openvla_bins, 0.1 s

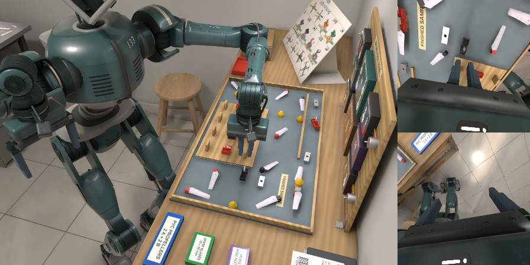R -327 54 771, 3 76 65, -66 50 -56, 110. L 140 57 1043, 2 75 66, -97 -15 20, 16. Base. Camera 1589, -3 -76 -65

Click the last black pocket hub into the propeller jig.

128 128 128 128 128 128 255 128 134 128 128 130 130 37 128 128 128
